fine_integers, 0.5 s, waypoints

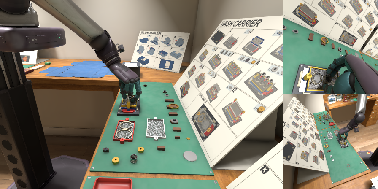R 512 1 927, 0 0 -100, 98 -20 0, 25, tips 15 27 125, 24 67 125, 7 67 125, -10 39 64, -22 41 57. Base. Camera 690 -547 1186, -21 89 -39, 97 24 3
51189,136,92749,24291,19895,-50,2511,1537,2672,12480,2355,6696,12532,678,6671,12526,-1000,3949,6353,-2190,4067,5696,0,0,0

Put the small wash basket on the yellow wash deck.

51420,-364,94763,24290,19894,-50,2527,1546,2606,12487,2357,6688,12533,676,6758,12525,-990,3979,6590,-2098,3865,5964,-23,-1,0
